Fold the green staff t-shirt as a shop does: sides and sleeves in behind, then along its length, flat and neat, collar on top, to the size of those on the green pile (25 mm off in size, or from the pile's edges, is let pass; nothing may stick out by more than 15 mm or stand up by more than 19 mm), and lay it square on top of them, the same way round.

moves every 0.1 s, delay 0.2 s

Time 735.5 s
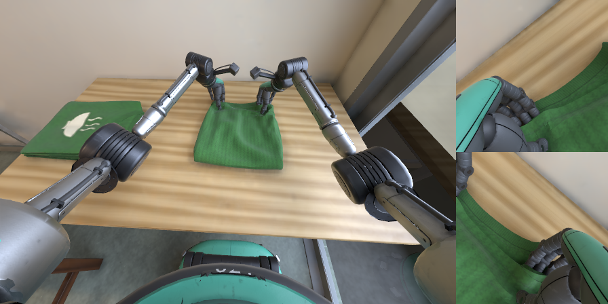C555 R534606382489599487490512599026t515525624i521565625m504568625r488565622l473567609e569571285 L493606388510599487482489402024t515475625i521435625m504437626r488434622l473426610e444565296 E503546

R500500496497500500500t500505500i500495500m500496500r500494500l500495500 L500500497497500501500t500495500i500505500m500507499r500505500l500504500
R500500496496500500500t500505500i500495500m500496500r500494500l500495500 L500500497496500501500t500495500i500505500m500506499r500505500l500504500
R500500497495500499500t500505500i500494500m500496500r500494499l500495500 L500500497495500501500t500494500i500505500m500506500r500505500l500505500
R501500498494500499500t500505500i500494500m500495500r500493499l500495500 L499500497494500501500t500494500i500505500m500506500r500505500l500505500
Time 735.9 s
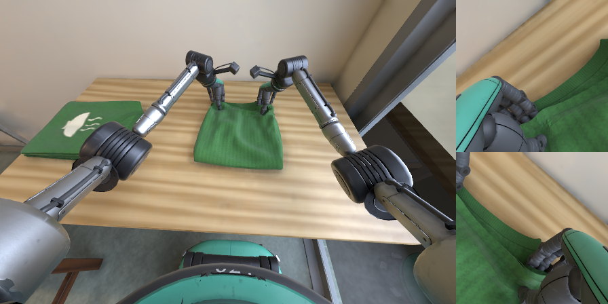C555 R534606381489598483490516598015t515531625i521559626m504563625r488558622l473561609e569570286 L493606387509598482483484403013t515471625i521441625m504443626r488441622l472430610e444564296 E503546

R500499498495500499500t500506499i500493499m500495500r500494499l500495500 L499500497495500501500t500493499i500505500m500506499r500506500l500506499
R500500498497500500500t500507499i500493499m500495500r500494500l500495500 L500500499497500500500t500492499i500506500m500507499r500506500l500506499
Ri500493499m500495500r500494500l500495500 L500500499t500493499i500506499m500507499r500506500l500506500
Rt500502500i500493499m500495500l500495500 Li500507498m500505499r500506499
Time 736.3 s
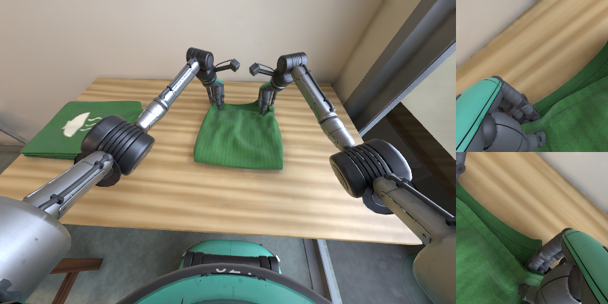C555 R534606380490597476490523597007t515533625i521554626m504558625r487552622l473554609e568568288 L492606386508597476483477404002t515465625i521446626m504448626r488447622l472437609e447561298 E503546

Rt500502499i500493498m500494500l500496500 Lt500497499i500503499m500503499l500505500
Ri500496499m500494500 Lt501481493i499511496m501506496l500509500
Rm500494499 Lt504466484i498519492m501510494r500501500l500510500
Rt500506499i499497499m500498499 Lt506456475i497525487m501513492
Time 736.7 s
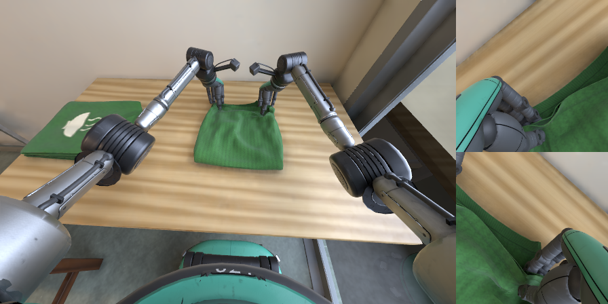C555 R534606380490597476490523597005t515531625i522551626m504552626r487548622l473549609e568567288 L492606385509597476483477404000t515464625i521449626m504451626r488452621l472444609e447561298 E503546

Rt502522493i498489496m501495497
Rt504537484i497480491m501491495 Li497525487m502513493
Rt506546475i497474487m501488493
hold
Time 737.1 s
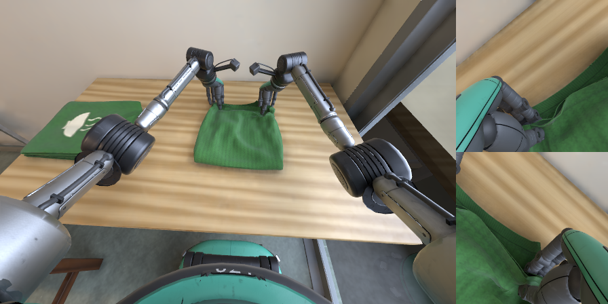C555 R534606380490597476490523597002t515533625i521550626m504551626r487548622l473549609e568568288 L492606386509597476483477404000t516463625i522449626m505451626r488453622l472451609e447561298 E503546

Rt506545475m503488494
Rt506545475i497474486
hold
Rt506546475m504488493
Ri497473486
hold
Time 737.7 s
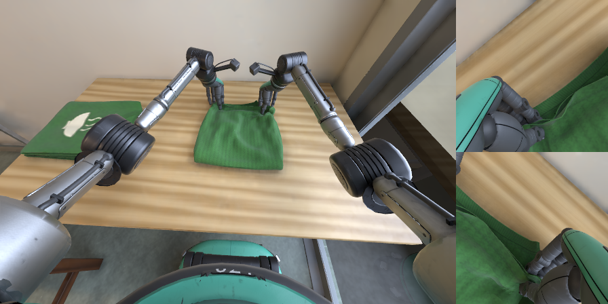C555 R534606380490597476490523597000t515535625i521551626m501550625r487547622l473549609e568567288 L492606386509597476483477404000t516462625i522448626m503453625r488453622l472452609e447561298 E503546

R500498500502500500500 L500498500502500500500
R500495499504500500500 L500495499504500500500
R500492498505500501500 L499492499505500499500
R499490498505500501500 L500489498505500499500
R500488497504500501500 L499487497504500499500e488503498
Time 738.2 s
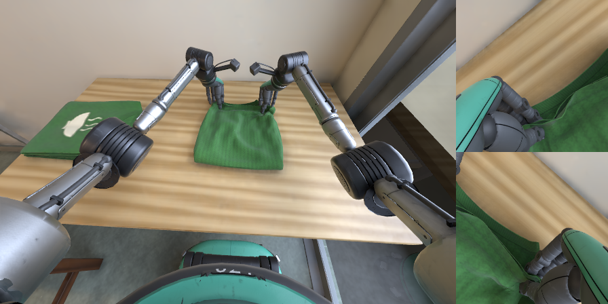C555 R534604379490598480490519598000t515536625i521551626m501550625r487547622l473549609e569569286 L492604385509598480482482403000t516462625i522448626m503454625r488453622l472452609e444563297 E503546

R500486497503500500500 L500486496503500500500
R500486496 L499485496
R500486495 L501486495
R500487495 L500487495
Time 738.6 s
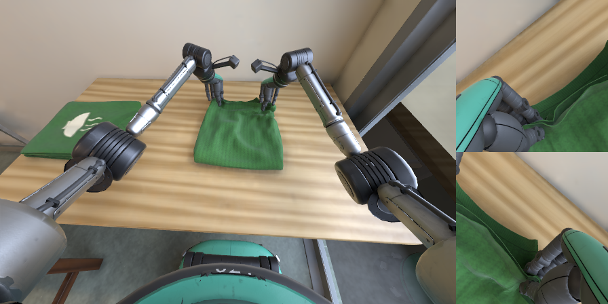C555 R534599378490598485490514599000t515536625i521551626m502550625r487547622l473549609e571571285 L492599384509598484483486403000t516462625i522448626m503454625r488453622l472452609e440564296 E503546

R500489495 L500489496
L500494497
R500498499
hold
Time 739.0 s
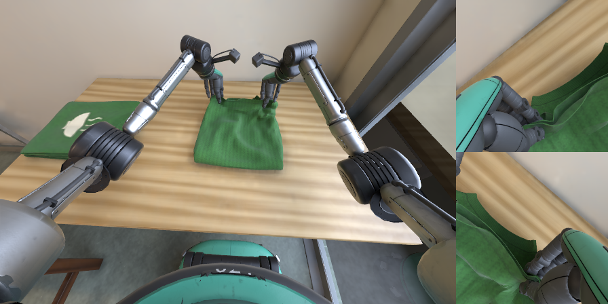C555 R534595377490598485490514599000t515536625i521551626m502550625r487547622l473549609e572570285 L492595383509598484483486402000t516462625i522448626m503454625r488453622l472452609e439564296 E503546

hold
L500499500
hold
L500498500
hold
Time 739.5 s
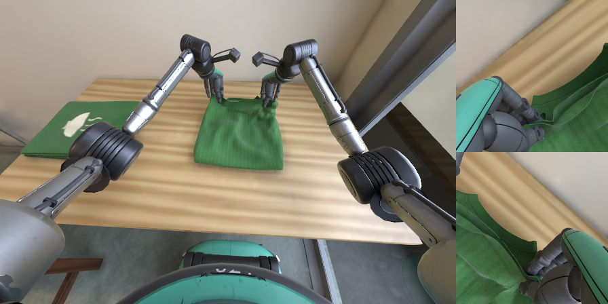C555 R534595377490598485490514598000t515536625i521551626m502550625r487547622l473549609e572570285 L492595382509598484483486403000t516462625i522448626m503454625r488453622l472452609e439564296 E503546

hold
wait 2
R500494498501500500500 L500494498501501499500
R500488496502500500500 L500488496502501499500
R500483495502500500500 L499483494
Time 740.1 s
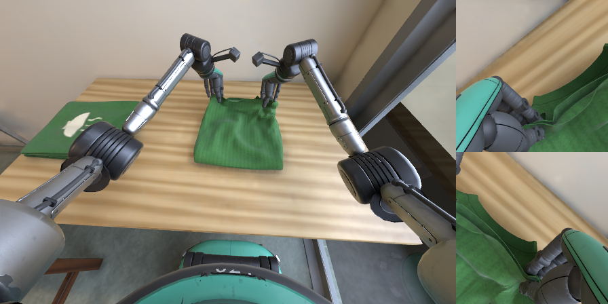C555 R534594377489598485490514599000t515536625i521551626m502550625r487547622l473549609e572570285 L492594382510598484482486403000t516462625i522448626m503454625r488453622l472452609e439564296 E503546

R500481494502499501500 L499481493502500500500
R500479493503499501500 L499479492503500500500
R501478492504500500500 L499478490504500499500
R500476490504500500500e510498498 L500476488504501499500
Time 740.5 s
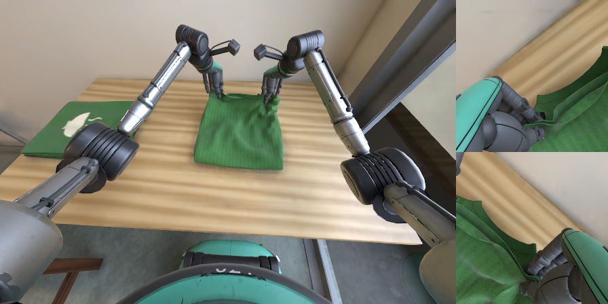C555 R534587374489599489489510599000t515536625i521552626m502550625r487547622l473549609e574570284 L492586380510599488482490402000t516462624i522448626m503454625r488453622l472452609e436564295 E503546

R500475489504499501500 L499476487503501499500
R500475488504499501500 L499475487504500499500
R500476487504499501500 L499475486504500499500
R499476485504499500500 L499475484504501500500
